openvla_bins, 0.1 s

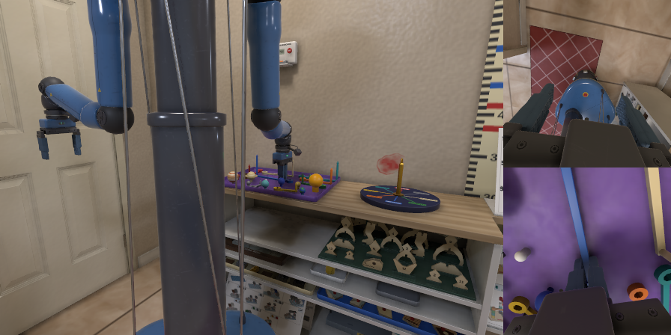R 141 49 1275, 1 98 21, 62 -17 77, 9. L -671 -49 982, -2 97 23, 52 -18 84, 94. Base. Camera 339, -1 -98 -21

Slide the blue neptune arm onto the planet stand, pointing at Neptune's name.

130 115 123 128 137 130 0 128 128 128 128 128 128 255 128 128 128
